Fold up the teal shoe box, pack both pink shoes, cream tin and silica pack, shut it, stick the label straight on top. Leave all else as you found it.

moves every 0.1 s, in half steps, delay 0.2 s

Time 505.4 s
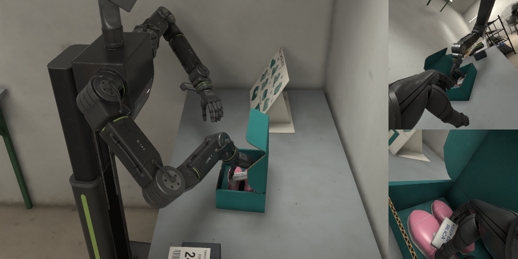C532 R535737550499599512598498520057t513492604i518562605m503562605r490561602l477558592e472687475 L506714609503589455457542580066t512500605i518422606m503422606r490421602l476420590e458641694

R491436498499500489500t500497499i500507500m500507500r500507500l500507500
R482414501496500479500t500498499i500518500m500517500r500517500l500517499
R465418503493500470500i500520500m500520500r500518500l499520497
R454436508494500465500m500516500r500515499l500519494
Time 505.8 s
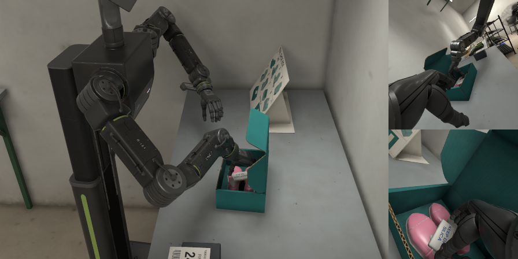C532 R534732550501599512598496520063t513491604i518566605m503566605r490565602l477562592e473685474 L506714609503589455456542580066t512500605i518422606m503422606r490421602l476420590e458641694

R462462506497500475500r500510499
R479482501498500486500
R493496500r500503500
hold
